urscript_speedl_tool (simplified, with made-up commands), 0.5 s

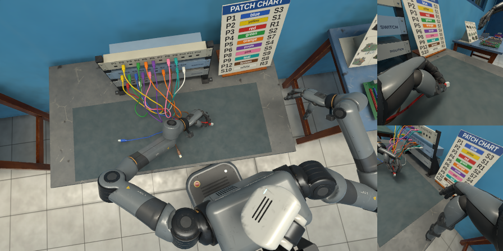R 482 972 297, -24 95 -18, -56 2 83, 96, tips 17 -13 122, 29 106 123, 6 107 125, -18 107 121. L 90 1109 257, 64 75 -17, -36 10 -93, 2, tips 19 -37 123, 24 -53 123, 6 -58 125, -13 -40 59. Base. Camera 1196, 0 98 21, 100 0 0

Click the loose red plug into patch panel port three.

right: speedl(in_tool([0.000, 0.000, 0.000, 0.00, 0.00, 0.00]), a=5)
right: rq_move(0)
right: set_thumb([0.000, 0.000, 0.000])
right: set_index([0.000, 0.000, 0.000])
right: set_middle([0.000, 0.000, 0.000])
right: set_ring([0.000, 0.000, 0.000])
left: speedl(in_tool([0.063, 0.019, -0.103, 0.17, 0.22, -0.96]), a=5)
left: rq_move(255)
left: set_thumb([-0.001, -0.001, -0.002])
left: set_index([0.001, -0.002, 0.001])
left: set_middle([0.000, 0.004, -0.003])
left: set_ring([0.000, -0.004, -0.005])
set_base([0.000, 0.000, 0.000])
